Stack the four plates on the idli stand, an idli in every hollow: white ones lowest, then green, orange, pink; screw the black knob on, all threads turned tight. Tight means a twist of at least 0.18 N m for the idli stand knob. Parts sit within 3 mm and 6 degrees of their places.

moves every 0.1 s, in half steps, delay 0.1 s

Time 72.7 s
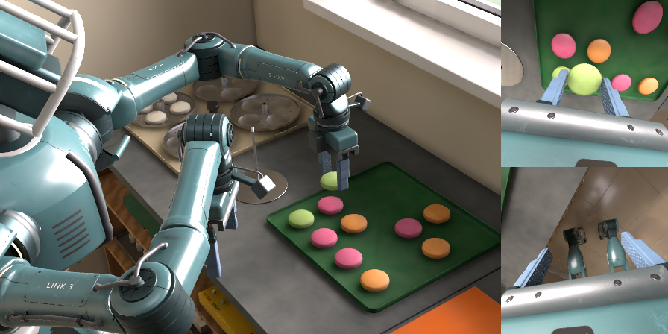C534 R469711506500600500480500402110e453671434 L515735591500600500548500412052e453685639

L430456572499478502500
L433456571499478502500
L431456570499478502500
L433458571499474502500
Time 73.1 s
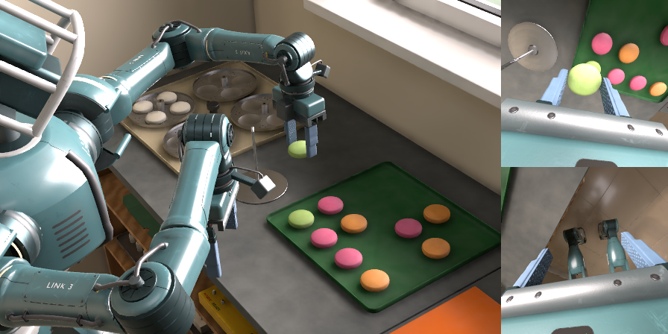C534 R469711506500600500480500402110e453671434 L500726607501600500562499422052e435683649

L430464572499472502500
L430472574502476501500
L427482575502482501500
Re500500500 L427500575499482502500e408516512
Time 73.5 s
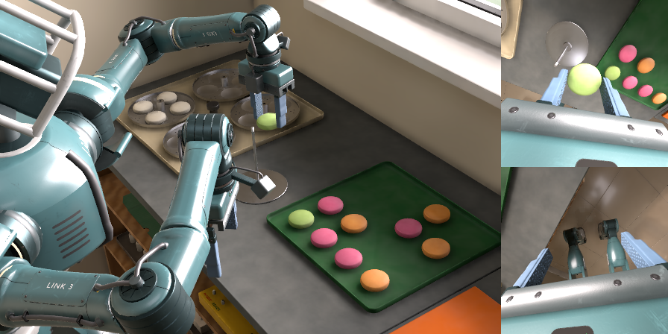C534 R469711506500600500480500402110e453671434 L485718623501600500576500435052e416684654

L427518575499480502500e405520505
L431538570502478501500e405518499
L436552567502478501500
L441562565500478500500
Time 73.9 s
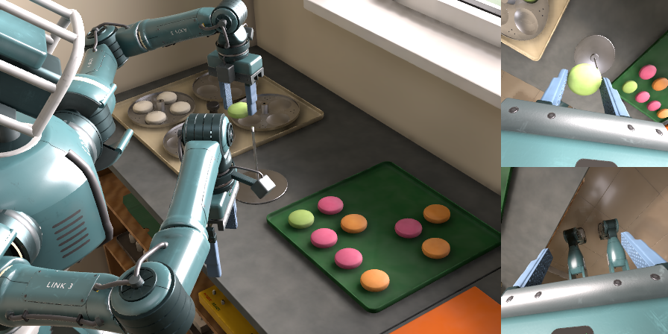C534 R469711506500600500480500402110e453671434 L471722637500600500584500445052e400687655

L444566561500480500500
L442568559502482501500
L442568559502482501500e437506481
L444568559500482500500e445510481
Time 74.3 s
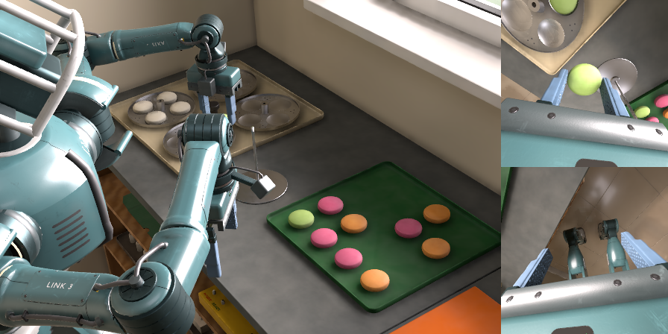C534 R469711506500600500480500402110e453671434 L458737650500600500591500459052e382688652

L447564558500482500500e455510482
L454552547502486501500e467508485
L468538533502490501500
L483520516
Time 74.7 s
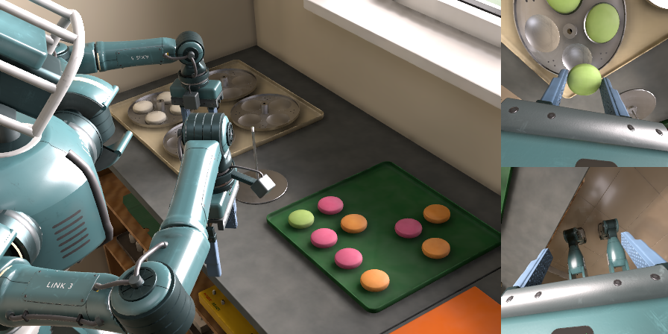C534 R469711506500600500480500402110e453671434 L446752663500600500596500472052e372690647

L495506505500498500500
hold
hold
L501524502
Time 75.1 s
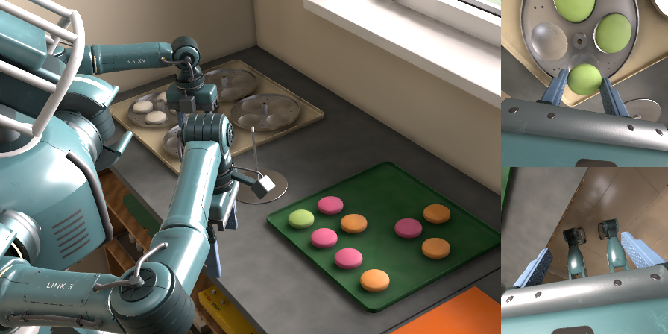C534 R469711506500600500480499402110e453671434 L445754665500600500596500473052e371690647

L500548506
L498546506
L500528500e504508501
L501512498e504506501
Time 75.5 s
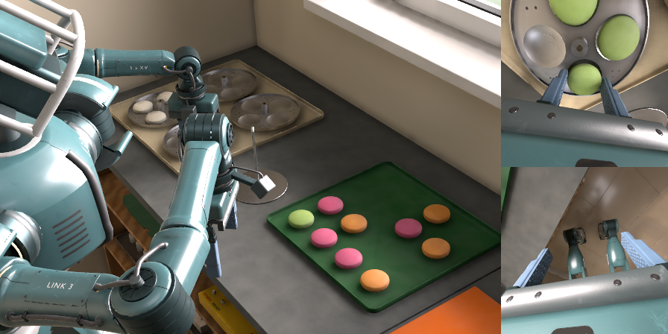C534 R469711506500600500480499402110e453671434 L445761665500600500596500473052e372691647

Le502502501
hold
hold
L500500500500500500512
hold
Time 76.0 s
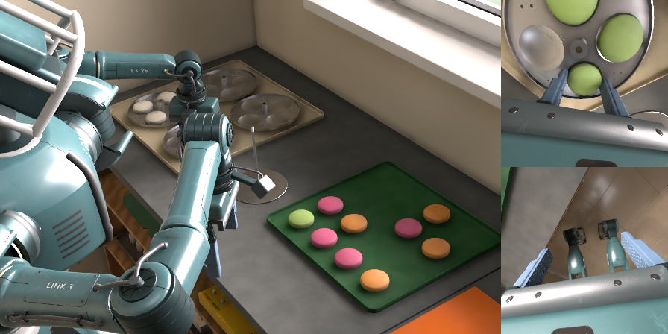C534 R469711506500600500480500402110e453671434 L445763665500600500596500473052e373692648

hold
hold
L500488500
L501466498
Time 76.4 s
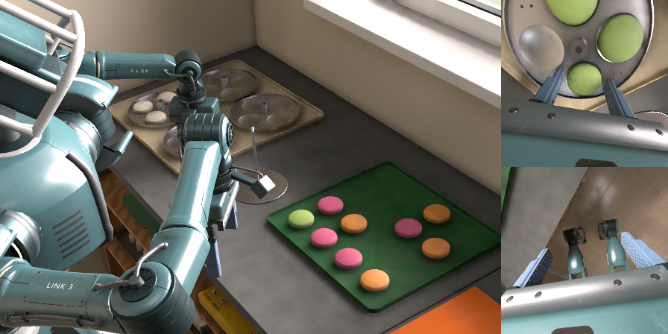C534 R469711506500600500480499402110e453671434 L445763665500600500596500473064e373692648

L507442489500504500500e498492499
L519424476500510500500e503492503
L529418462500518500500e515492506
L539420448499524502500e525492513
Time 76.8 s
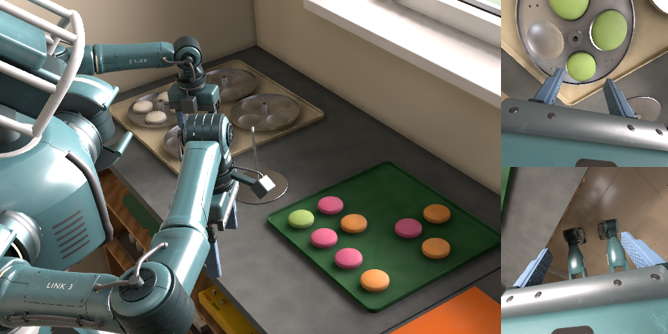C534 R469711506500600500480499402110e453671434 L447749662500600500595500468064e373690648

L544422444500528500500e539490517
L546424440499528502500e545496518
L548422439498528499500e555478519
L549430437498530499500e561472519
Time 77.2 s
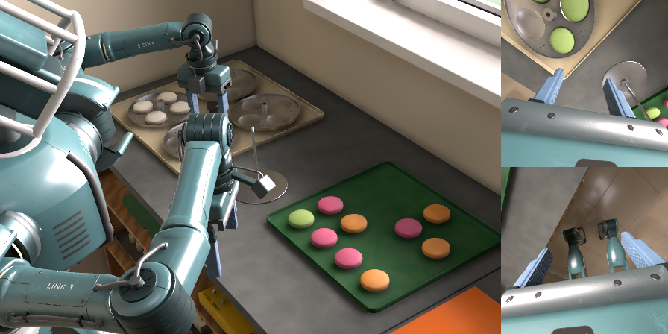C534 R469711506500600500480499402110e453671434 L457731650500600501586500450064e383687652

Re500500500 L552440431500532500500e568466517
L555456428500534500500
L556474424498536501500
L559486423498538501500
